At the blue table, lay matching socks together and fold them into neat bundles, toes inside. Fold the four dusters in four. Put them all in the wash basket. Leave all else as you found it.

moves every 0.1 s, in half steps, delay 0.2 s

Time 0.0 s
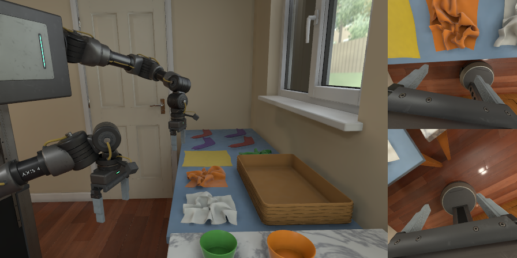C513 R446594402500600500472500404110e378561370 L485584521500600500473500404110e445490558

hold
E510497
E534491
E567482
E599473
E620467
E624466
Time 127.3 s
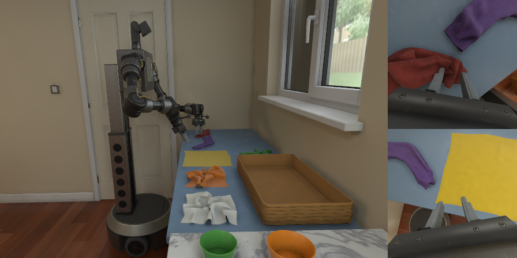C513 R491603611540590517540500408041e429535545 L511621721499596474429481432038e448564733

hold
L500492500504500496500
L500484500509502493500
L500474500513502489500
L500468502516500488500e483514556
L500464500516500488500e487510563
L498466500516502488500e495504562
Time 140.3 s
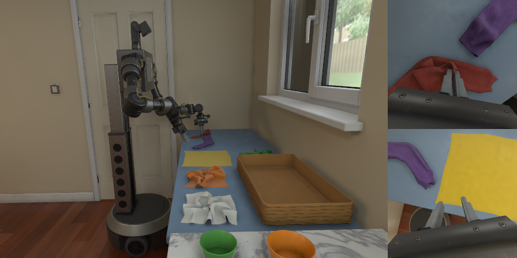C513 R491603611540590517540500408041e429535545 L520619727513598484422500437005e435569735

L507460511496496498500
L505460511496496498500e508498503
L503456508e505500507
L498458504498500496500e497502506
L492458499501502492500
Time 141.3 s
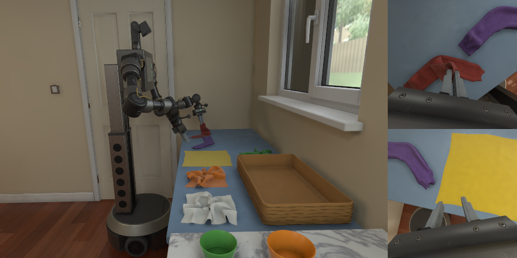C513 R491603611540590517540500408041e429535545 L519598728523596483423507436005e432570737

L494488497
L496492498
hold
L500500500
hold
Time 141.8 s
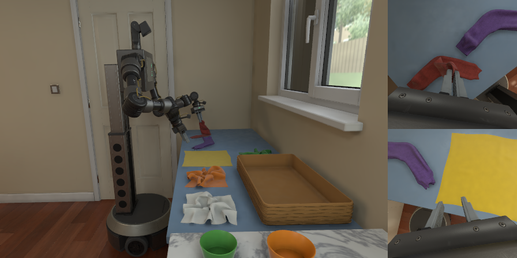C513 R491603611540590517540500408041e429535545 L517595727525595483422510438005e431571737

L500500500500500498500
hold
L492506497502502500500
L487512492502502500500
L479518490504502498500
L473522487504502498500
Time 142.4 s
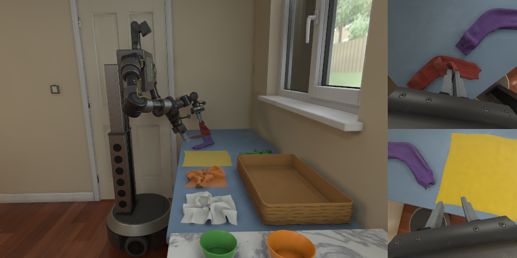C513 R491603611540590517540500408041e429535545 L516596726526595484422511439005e429571737

L468526484506504499500
L468530482506504499500
L470534482506504501500
L474538483506504503500
L480540484506504503500
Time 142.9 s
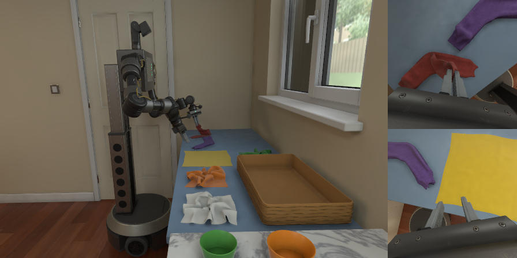C513 R491603611540590517540500408041e429535545 L508603722526596488420515441005e421573743

L486544484506504503500
L488546484506504505500
L489544487507504505500
L491538487506502503500
L493532489504502502500
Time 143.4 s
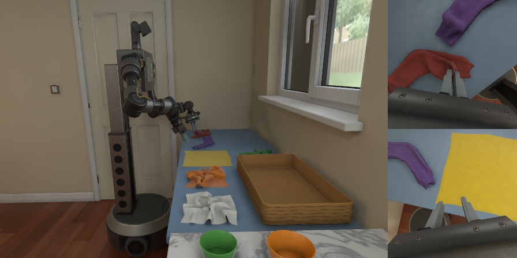C513 R491603611540590517540500408041e429535545 L504616718522597494418515445005e420573747

L495524491504502502500
L496516496
hold
hold
hold
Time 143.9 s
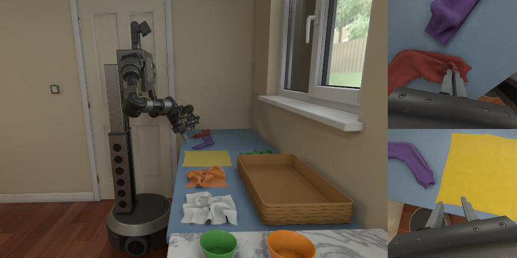C513 R491603611540590517540500408041e429535545 L503620716521598496417515446005e420573749

L485502490500500500540
L474504481500500500540
L478504485500500500540
L491500495500500500540
L498500500500500502528
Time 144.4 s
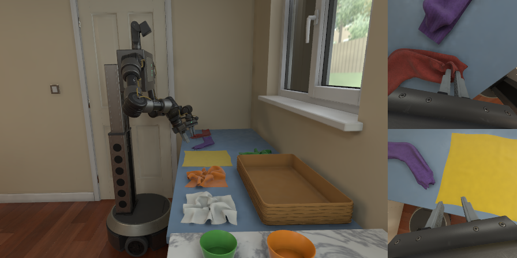C513 R491603611540590517540500408041e429535545 L499621713521598496417516446031e419574750

hold
L500500500500500500500
L500500500
hold
hold
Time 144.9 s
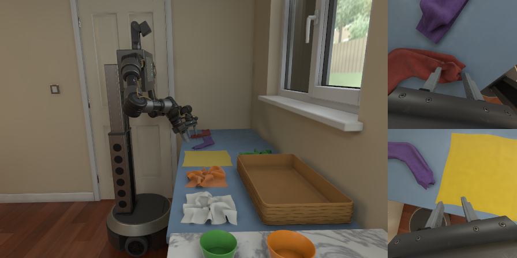C513 R491603611540590517540500408041e429535545 L499621714521598496417515446052e419574750

L502508502
L502514502
L500512500
hold
hold
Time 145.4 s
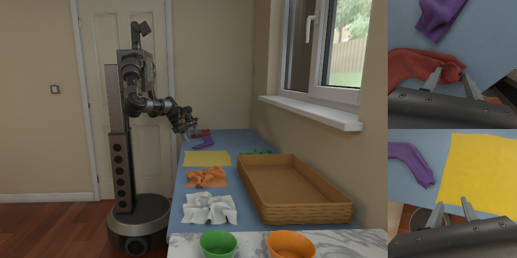C513 R491603611540590517540500408041e429535545 L500623714521598496417515446051e419574750

hold
L500504500
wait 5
L502506502500500500490
L506506505500500500490
L507506505500500500490
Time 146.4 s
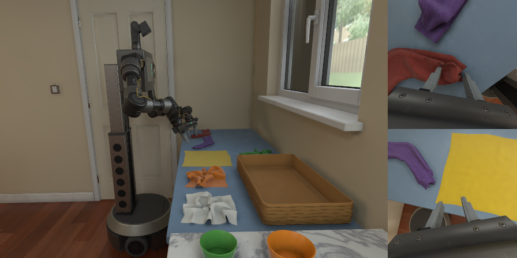C513 R491603611540590517540500408041e429535545 L500623714520598496417515446052e419574749

L509504507500500498490
L509504507
hold
L502504502500500500497
hold
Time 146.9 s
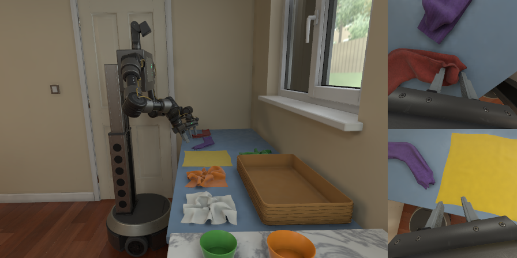C513 R491603611540590517540500408041e429535545 L501623715521598495417515446035e419574749

hold
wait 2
L502504502500500500490
L506504505500500500490
L507504505500500500496
L509506505
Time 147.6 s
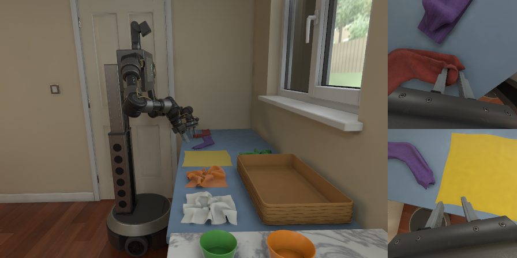C513 R491603611540590517540500408041e429535545 L502623715520598495417515446022e419574748

L507506505
hold
hold
hold
hold
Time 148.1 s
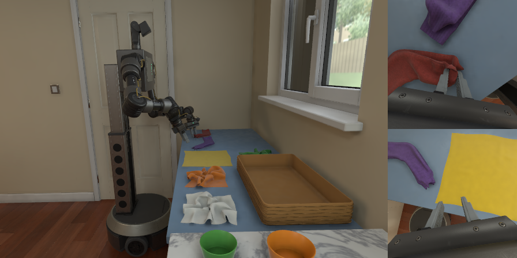C513 R491603611540590517540500408041e429535545 L503623716520598495417515446018e420573747

hold
L502504502502500500491
L504504504502500500491
L506506505500500498491
L506504505500500498493
L502504502500500500495
L502504502
hold
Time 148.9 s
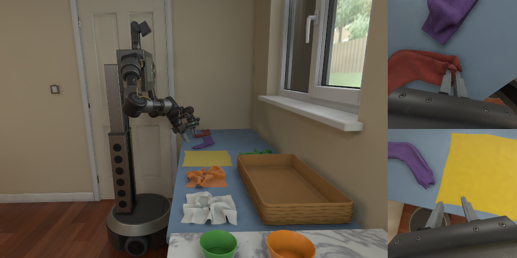C513 R491603611540590517540500408041e429535545 L504623716521598496417515446006e421573748

hold
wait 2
Le501498490
hold
Le506498485
hold
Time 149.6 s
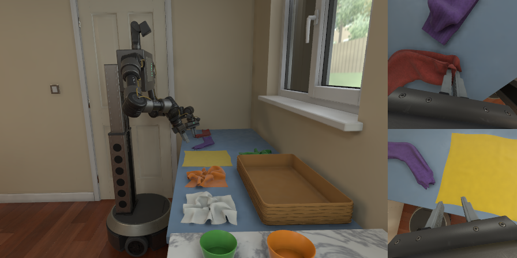C513 R491603611540590517540499408041e429535545 L504623716521598495417515446006e420573746

Le508498481
L502498502498500504500
L502492502495498507500
L506482505493496509500
L507474507489496511500
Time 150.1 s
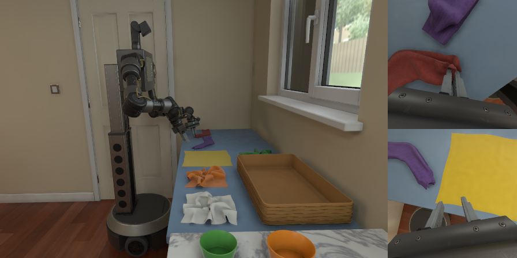C513 R491603611540590517540500408041e429535545 L504623717519598494417513446006e422573742

L511470511486492513500
L514472516486490515500
L518474518488488515500
L520478520488486513500
L522480523489484511500
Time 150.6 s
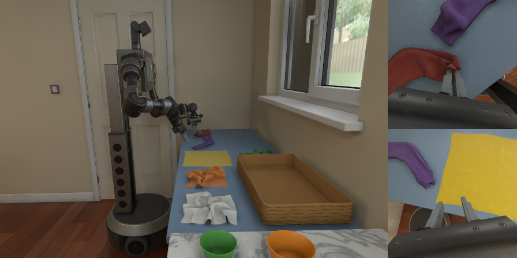C513 R491603611540590517540500408041e429535545 L507616719509598485420498440006e429571739

L523482525487482511500
L523486525487482511500
L525490525487482511500
L525494525489482511500
L525498527487482509500
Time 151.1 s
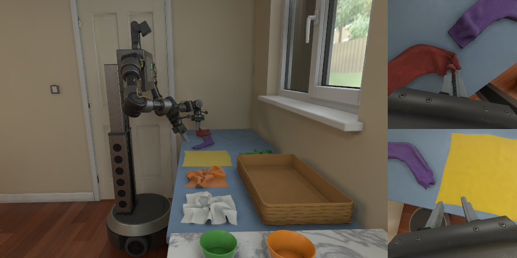C513 R491603611540590517540499408041e429535545 L512612725503597474431483430006e438568736

L525500527485482508500
L523504525485480508500
L523510525487482509500
L523514525485482508500
L522518521483484510500
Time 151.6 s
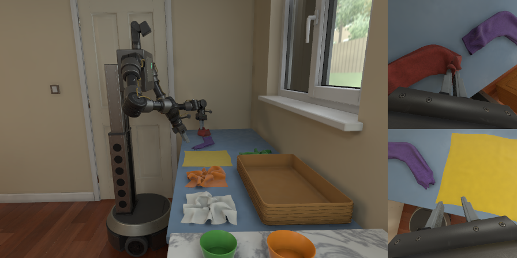C513 R491603611540590517540500408041e429535545 L519612733500592461446467422006e448564734

L518522518481486508500
L512524516483490506500
L507522509485492506500
L504516504489496505500
L502512502494498503500
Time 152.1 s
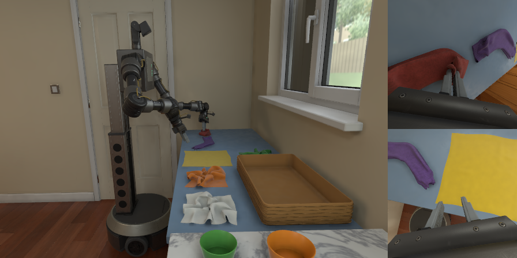C513 R491603611540590517540500408041e429535545 L523618737499585448457452423006e458558734

L502506502496498502500
hold
L500500500
hold
hold
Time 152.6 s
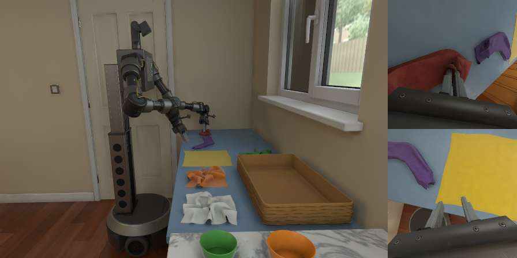C513 R491603611540590517540500408041e429535545 L524620737498583444460448425005e461557734

L501500508
L502498516
L502498514
hold
hold
hold
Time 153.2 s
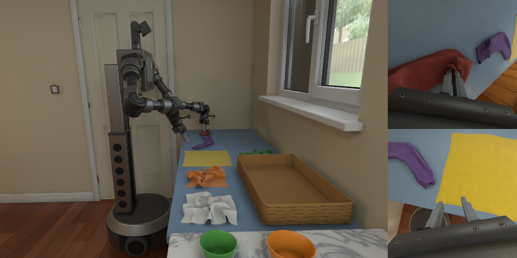C513 R491603611540590517540500408041e429535545 L524619739498582443460448425005e461557736

hold
L500488502500500500540
L500480504500500500540
L500484504500500500540
L500494502500500500530
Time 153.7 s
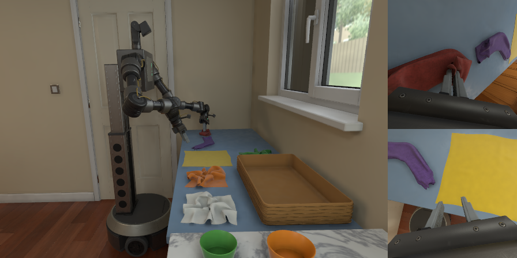C513 R491603611540590517540500408041e429535545 L524617740498583444459448425020e461557736

L500498500
hold
hold
hold
hold
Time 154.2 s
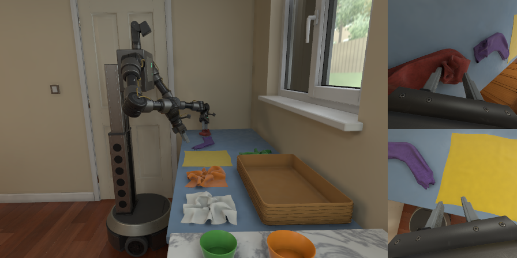C513 R491603611540590517540500408041e429535545 L524616740498583444460448425050e461557736

hold
L502492504502496498500
L501484508504492496500
L501474510509490493500
L501466512511486491500
L502462514511484491500
L502464514509486491500e479514508
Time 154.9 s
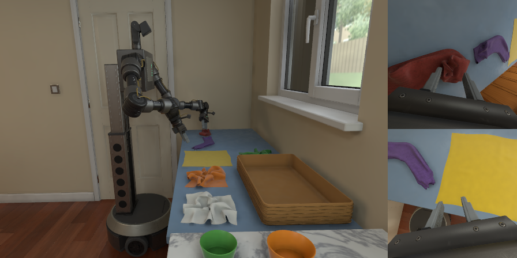C513 R491603611540590517540500408041e429535545 L525612742504585448462453420050e456560735

L503472512507488493500
L501482508504492496500
L500490504502496498500
L500496502
hold
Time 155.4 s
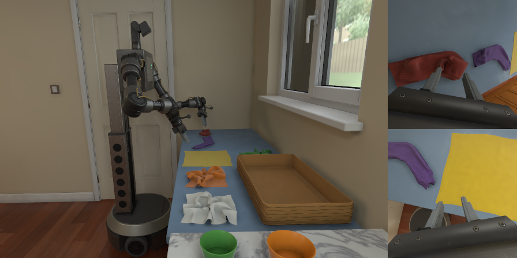C513 R491603611540590517540500408041e429535545 L525605745515588455469461413050e452562736

hold
hold
hold
hold
hold
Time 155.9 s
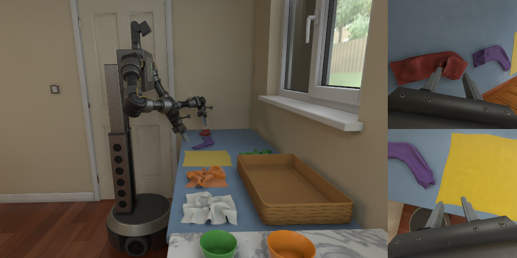C513 R491603611540590517540500408041e429535545 L525605745515588455469461413050e452562736

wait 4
L500500502
L499502508504498500500
L500506516506496503500e496504502
L499510526507494505500e494504501
L500512534512492503500e492506503
L501512542514490504500e489506507
L501512546516488502500e487508507
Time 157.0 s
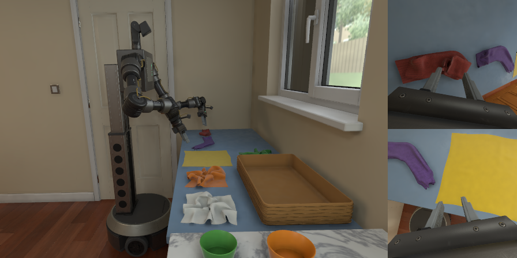C513 R491603611540590517540500408041e429535545 L525607750515591461473465410050e451563737

L502512549516486500500e485508508
L502512549516484498500e483508508
L505510547517484496500e483508508
L503508543515484494500e483510508
L504506537511484491500e483510508
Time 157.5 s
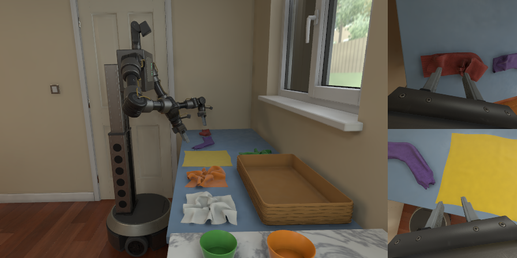C513 R491603611540590517540500408041e429535545 L526609761518595475484477404050e447565739

L503502530509484489500e483508506
L501500524507486489500e483506506
L498502518505488489500e485506506
L496502514503490490500e487504505
L495500509501492492500e492504503
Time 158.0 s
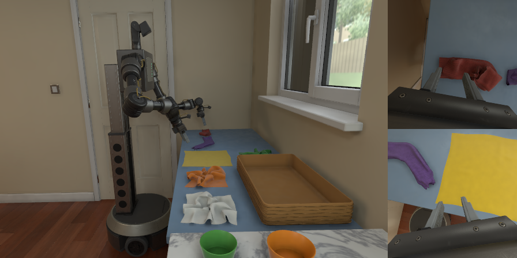C513 R491603611540590517540500408041e429535545 L526611769529595487497488401050e443567742

L498500504499496494500e494502501
L498502502498498496500
L498500500
hold
hold
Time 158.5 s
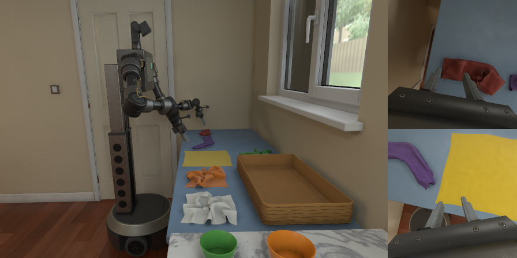C513 R491603611540590517540500408041e429535545 L526611771534593489500488401050e441568742

hold
L500508500500498500497
L500518500
L500530502500500500500
L500534500
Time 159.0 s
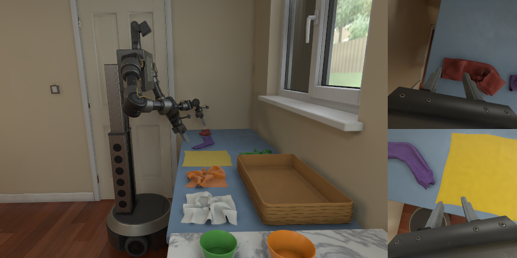C513 R491603611540590517540500408041e429535545 L526613771534593489501488401047e440568743

L500538500
L500536500
L500528502
L498520500
hold
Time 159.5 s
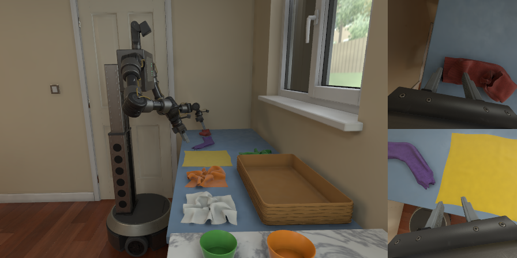C513 R491603611540590517540500408041e429535545 L526621771534593489501488401047e437570748

L500504500
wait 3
L500502500
L500504500
hold
L500506500
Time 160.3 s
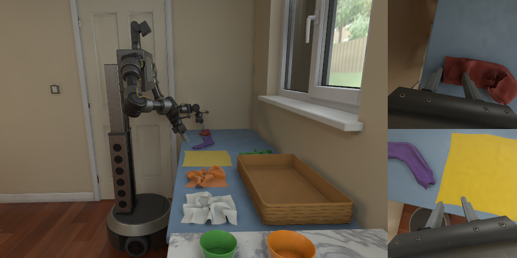C513 R491603611540590517540500408041e429535545 L525623771534593489501488401047e436570749

hold
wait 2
L500506498500500500485
L501506494
L501506492
L499506488
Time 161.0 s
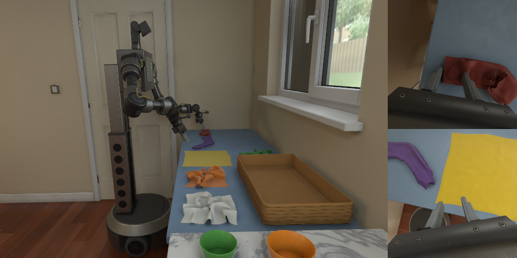C513 R491603611540590517540500408041e429535545 L525623770535593490501489401040e436570749

L499506488
hold
hold
L501504494
hold
L501506492498500502485
